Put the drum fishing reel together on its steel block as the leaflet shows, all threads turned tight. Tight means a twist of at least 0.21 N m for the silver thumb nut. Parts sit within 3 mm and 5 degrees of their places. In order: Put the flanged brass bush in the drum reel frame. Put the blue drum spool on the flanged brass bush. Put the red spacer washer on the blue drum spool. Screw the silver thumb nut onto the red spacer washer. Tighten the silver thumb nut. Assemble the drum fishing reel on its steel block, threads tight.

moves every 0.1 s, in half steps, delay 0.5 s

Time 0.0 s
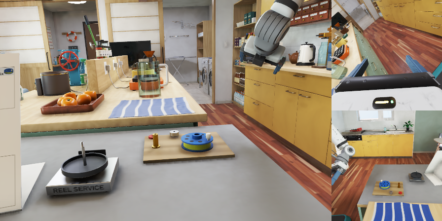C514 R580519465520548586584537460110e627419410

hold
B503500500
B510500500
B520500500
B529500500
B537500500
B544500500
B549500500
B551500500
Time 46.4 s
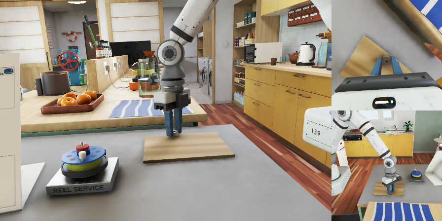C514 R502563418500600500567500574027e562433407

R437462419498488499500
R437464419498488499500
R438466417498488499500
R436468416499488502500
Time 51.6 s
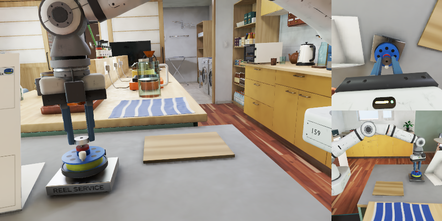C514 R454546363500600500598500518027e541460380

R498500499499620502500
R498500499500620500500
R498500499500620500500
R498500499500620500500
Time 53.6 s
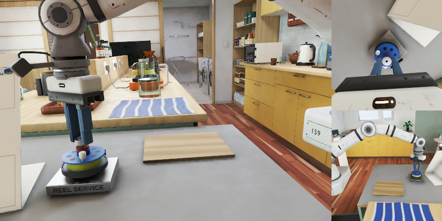C514 R454546362500600500431500572027e541461380

R500500500502494501510
R500500500500480500508
R500500500500446500500
R499500502500412500500
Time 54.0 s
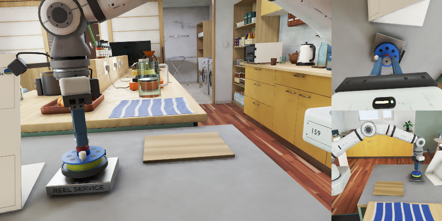C514 R454546362501600500458500591027e541461380

R500500500500392500500
R500500500500386500500
R502500501500386500500
R502498501500388500500
R500498500500388500500
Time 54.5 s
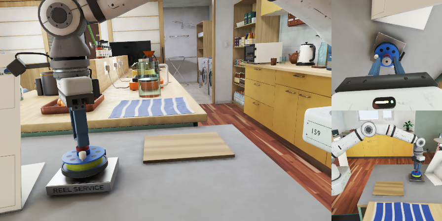C514 R453546362501600500438500578035e541461380

R500500500500388500500
R500500500500388500500
R500500500500388500500
R500498500500388500500
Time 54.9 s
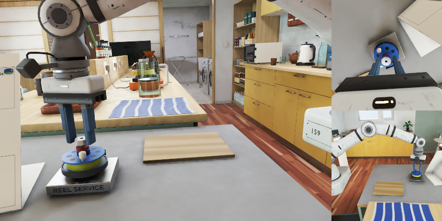C514 R454546363500600501401500512035e541461379

R500500500500388500500
R500498500500388500500
R500500500500388500500
R500500500500388500500
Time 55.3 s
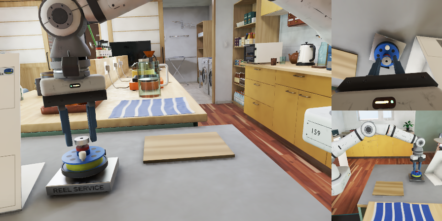C514 R453546362500600501420500439035e541461379

R502500501500388500500
R502500501500386500500
R500498500500386500500
R500500500500388500500
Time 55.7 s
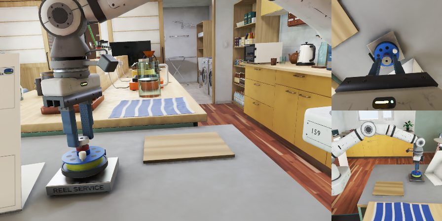C514 R453546362500600500485500401035e541460380

R500500500502388501500
R502500501502388501500
R501498498500388500500
R500498500500388500500
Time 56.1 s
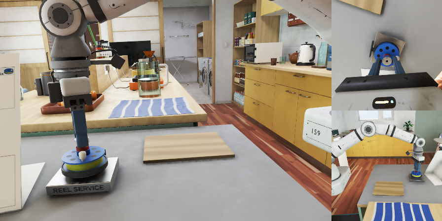C514 R454546362500600500559500420035e541460380

R500500500500388500500
R500500500500388500500
R500500500500396500465
R500498500500438500500
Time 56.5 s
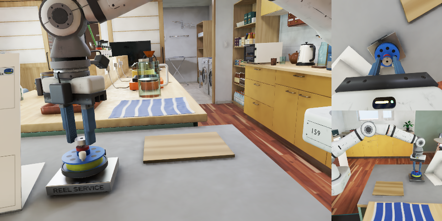C514 R454546362500600500599500484035e541460380

R502498501500490500500
R500498500500548500500
R500498500500588500500
R500498500500610500500
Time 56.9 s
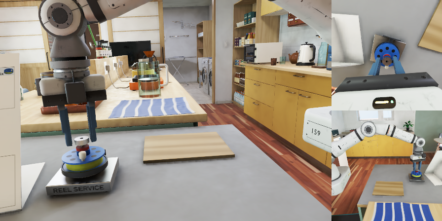C514 R453546362500600500582500557035e541461380

R500498500500614500500
R498498499500612500500
R498498499500612500500
R498498499500612500500
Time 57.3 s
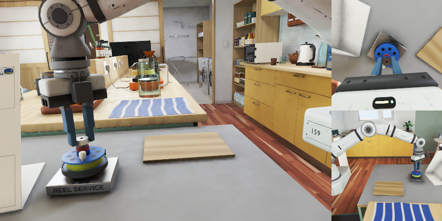C514 R454546363501600500583499555025e541461380

R498498499500612500500
R498498499500612500500
R498498499500614500500
R498498499500614500500
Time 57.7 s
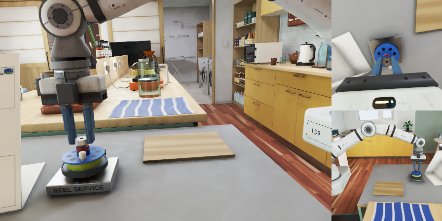C514 R454546363501600500598499481025e541461380

R498498499500612500500
R498498499500612500500
R498498499500612500500
R498498501500614500500
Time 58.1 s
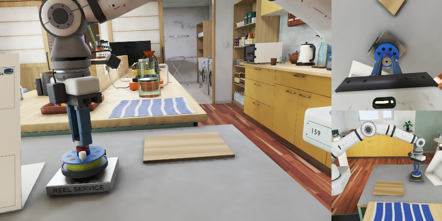C514 R454546362501600500557500418025e541461380

R498498501500612500500
R498498501502612501500
R498498501502612501500
R498498501502614501500
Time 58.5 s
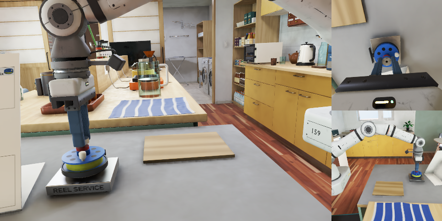C514 R454547362501600500483500401025e541461380

R498498501500614500500
R498500501500612500500
R499500502500612500500
R499500502500612500500
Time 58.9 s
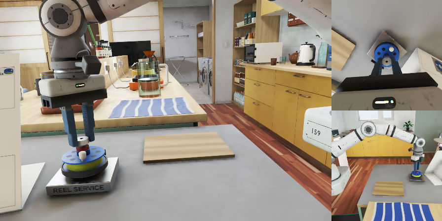C514 R454547362501600500419501442025e541461379

R499500502500614500500
R499500502502612501500
R499500502502606501500
R499500502500570500500
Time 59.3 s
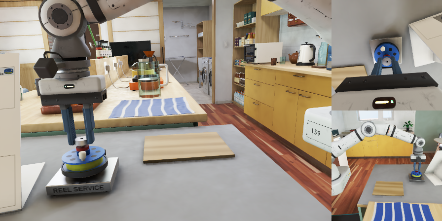C514 R454547362501600500401501515025e541461380

R499500502500530500500
hold
hold
R500500500500492500510
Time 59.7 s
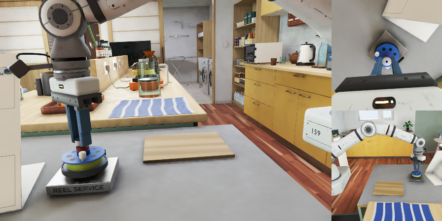C514 R454547362500600500440500580025e541461379

R500500500500478500500
R500500500500444500500
R500498500500412500500
R500498500500392500500
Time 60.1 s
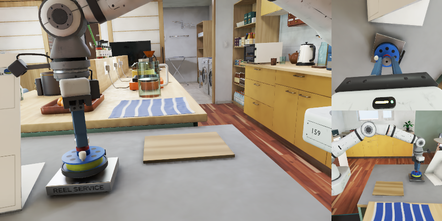C514 R454547362500600500459500591025e541461380

R502498501500388500500
R502500501500388500500
R500500500500388500500
R500500500500388500500
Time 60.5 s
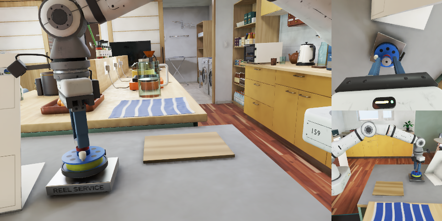C514 R453547362500600500438500578035e541461380

R500500500500388500500
R502498501500388500500
R500498500500388500500
R500498500500388500500
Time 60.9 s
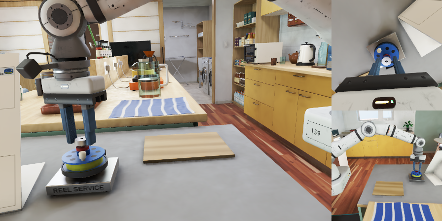C514 R454547362500600500401500513035e541461380

R500500500500388500500
R500500500500388500500
R500500500500388500500
R500500500500388500500
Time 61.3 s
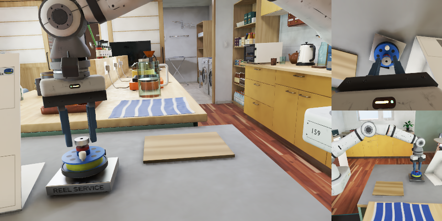C514 R454547362500600500420500440035e541461379

R502500501500388500500
R502498501500388500500
R500498500500388500500
R500498500500388500500
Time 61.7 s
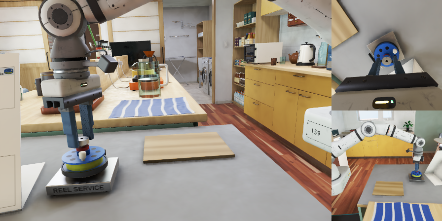C514 R453547362500600500485500401035e541461380

R500500500500388500500
R500500500500388500500
R500500500500388500500
R500500500500388500500
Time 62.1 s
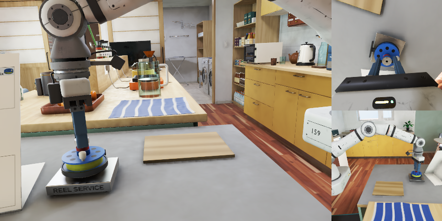C514 R454547362500600500558500419035e541461380

R502498501500396500465
R502498501500438500500
R500500500500490500500
R500500500499548502500
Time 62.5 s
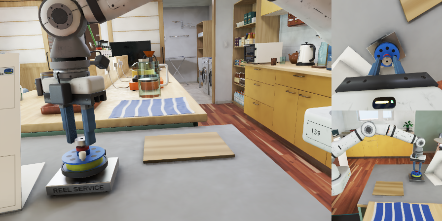C514 R453547362500600500598500483035e541461380

R498500499499588502500
R498500499500608500500
R498500499500612500500
R498500499500614500500
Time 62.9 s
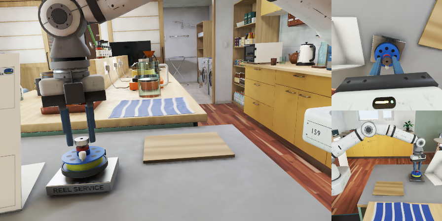C514 R454547362501600500593499538026e541461380

R498500499500614500500
R498500499500614500500
R498500499500614500500
R498500499500612500500
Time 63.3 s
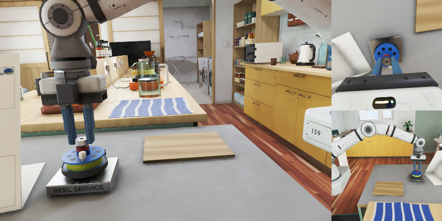C514 R454547362500600500598500481025e541461380

R498500499500612500500
R498500499500614500500
R498500499500614500500
R498500499500614500500
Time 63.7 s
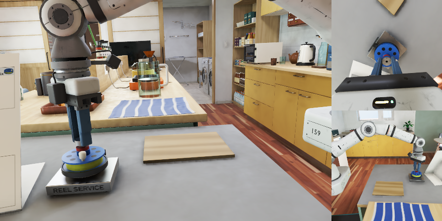C514 R454547362500600500556500417025e541461380

R498500501500612500500
R498500501500612500500
R498500501500612500500
R498500501500614500500
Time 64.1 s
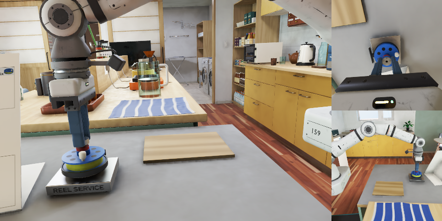C514 R454547362500600500483500402025e541460380

R498500501500614500500
R498500501500614500500
R498500501500614500500
R499500502500614500500
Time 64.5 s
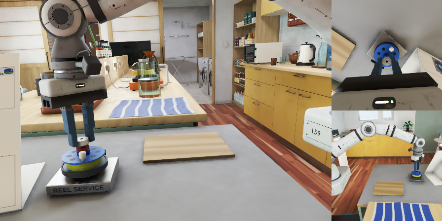C514 R454547362500600500419500441025e541461380

R499500502500612500500
R499502502500612500500
R499502502500606500500
R499500502500570500500
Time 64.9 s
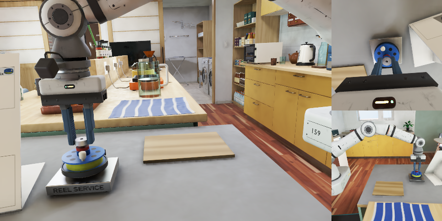C514 R454547362500600500401500515025e541461380

hold
hold
R500500500500500500500
hold
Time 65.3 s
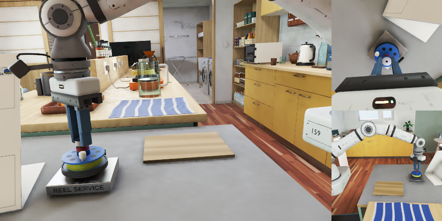C514 R454547362500600500440500580025e541461380

hold
R500500500500492500510
R500500500500480500500
R500500500500446500500
R500500500500412500500
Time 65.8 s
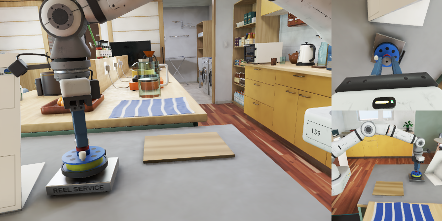C514 R454547362500600500458500591025e541461380

R500500500500392500500
R499500502500388500500
R499500502500388500500
R500500500500388500500
R501500498500388500500
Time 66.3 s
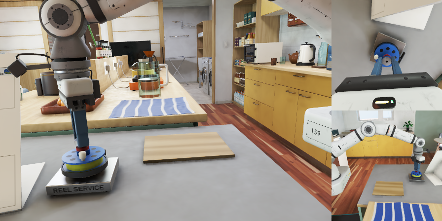C514 R454547362500600500438500578025e541461380

R501500498500388500500
R500498500500388500500
R500498500500388500500
R500498500500388500500
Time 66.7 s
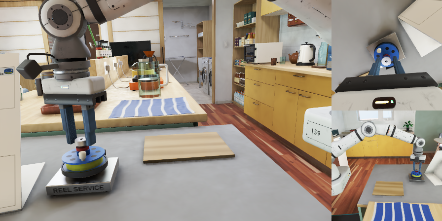C514 R453547363500600500401500513035e541461380

R502500501500388500500
R502500501500388500500
R500500500500388500500
R500500500500386500500
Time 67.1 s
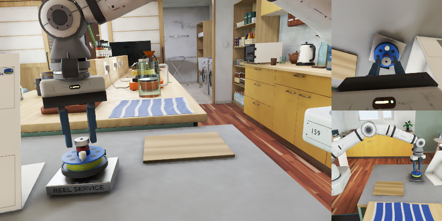C514 R453547362500600500420500440035e541461379

R500500500500386500500
R502498501500388500500
R500498500500388500500
R500500500500388500500
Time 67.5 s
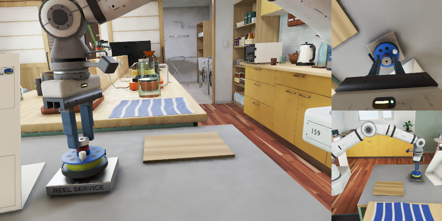C514 R454547362500600500485500401035e541461379

R500500500500388500500
R500500500500388500500
R500498500500388500500
R500500500500388500500
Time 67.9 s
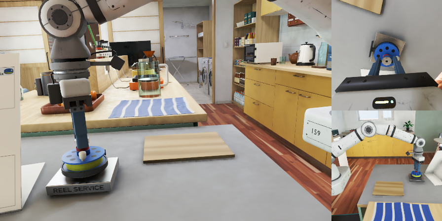C514 R454547362500600500559500419035e541461380

R502500501500396500465
R502500501500438500500
R500498500499490502500
R500498500499548502500
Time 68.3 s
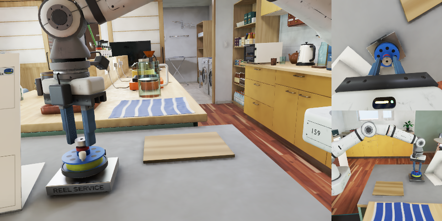C514 R453547362501600500599499483035e540461379

R498498499500588500500
R498498499500610500500
R498498499500614500500
R498498499500614500500
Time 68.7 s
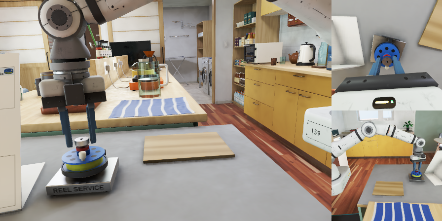C514 R454547362501600500592499538027e541461379

R498500499500612500500
R498500499500612500500
R498500499499614502500
R498500499499614502500
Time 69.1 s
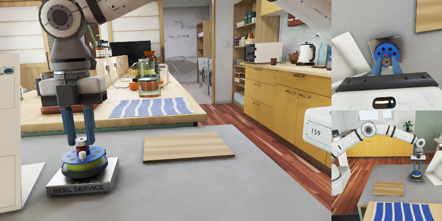C514 R454547362501600500598499481027e541461379

R500500500500614500500
R500500500500612500500
R500500500500612500500
R500500500500612500500
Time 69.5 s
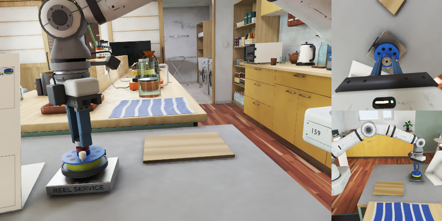C514 R454547362501600500557500418027e541461379

R500500500500612500500
R500500500500612500500
R500500500500612500500
R500500500500612500500
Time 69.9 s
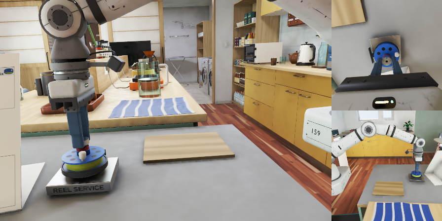C514 R454547362500600500482500402026e541461379

R500500500500614500500
R499500498500614500500
R499500498500612500500
R498500499500612500500
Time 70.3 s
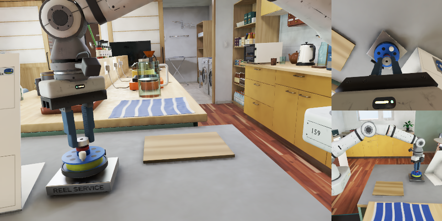C514 R454547363500600500419501442025e541461379

R498500499499612502500
R498500499499612502500
R498500499499606502500
R498500499500570500500
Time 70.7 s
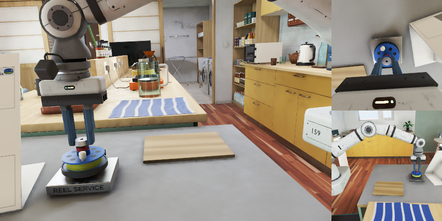C514 R454547363501600500401501516025e541461379

R498500499500530500500
hold
hold
R500500500500500500500
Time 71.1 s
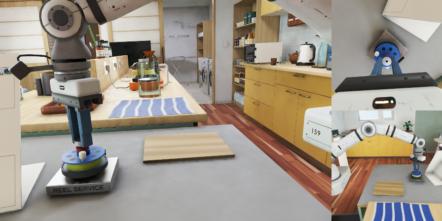C514 R454547362501600500440500580025e541461380

hold
hold
hold
R498500499500492500510
